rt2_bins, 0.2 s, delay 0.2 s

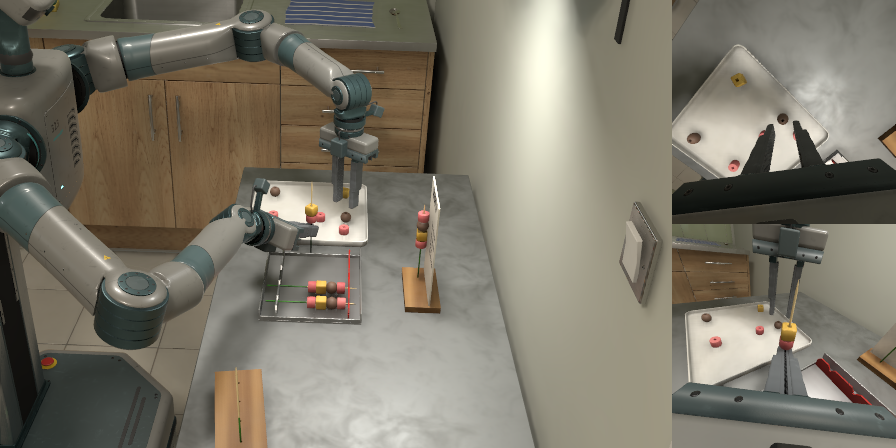R 638 -28 60, 54 72 -44, 80 -60 0, 2. L 712 102 67, -1 0 -100, 80 -60 0, 34. Base. Camera 695 -1573 1005, 0 86 -51, 100 2 3

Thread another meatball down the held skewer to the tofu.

0 128 128 128 128 128 128 255 128 128 128 128 128 128 188 128 128 128
